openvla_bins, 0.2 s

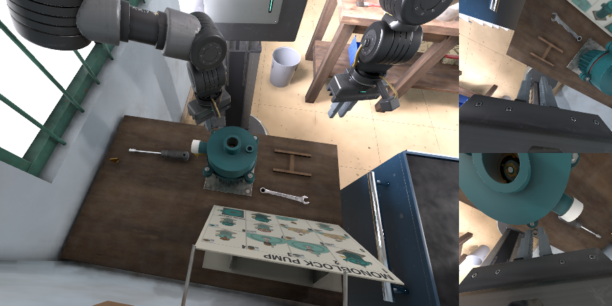R -56 -87 682, -2 44 90, -82 50 -27, 12. L 290 -110 592, -2 45 89, -99 10 -7, 18. Base. Camera 758, 1 -45 -89

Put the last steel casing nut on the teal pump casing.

132 132 131 129 127 125 0 128 128 128 128 128 128 42 128 128 128
